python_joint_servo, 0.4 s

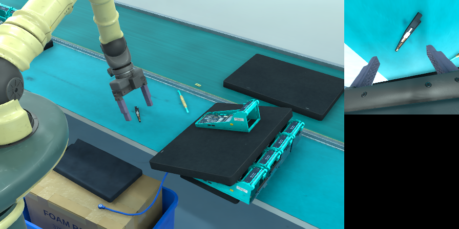R joints -14 64 3 96 -47 36 -31, 548 47 36, -1 -40 -92, 100 -3 1, 94. Torso joints 727. Camera -338 -719 836, 67 48 -57, 58 -81 0
arm.servo_j([-0.236, 1.123, 0.053, 1.673, -0.814, 0.633, -0.541])
arm.gripper.move(0.094)
torso.move(0.727)

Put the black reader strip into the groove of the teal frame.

arm.servo_j([-0.505, 1.163, -0.148, 1.737, -1.065, 0.630, -0.442])
arm.gripper.move(0.101)
